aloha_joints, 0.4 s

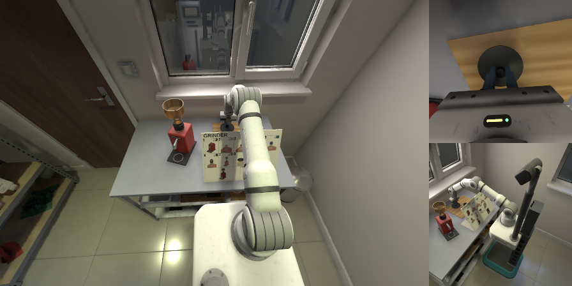R joints -1 65 65 0 50 5, 746 10 849, 0 0 -100, -7 -100 0, 20. Torso joints 575. Base. Camera 0 146 1600, 62 -3 -79, -5 -100 0
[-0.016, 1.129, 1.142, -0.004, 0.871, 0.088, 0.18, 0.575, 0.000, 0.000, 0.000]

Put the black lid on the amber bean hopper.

[-0.036, 0.976, 1.194, -0.003, 0.974, 0.107, 0.13, 0.575, 0.000, 0.000, 0.000]
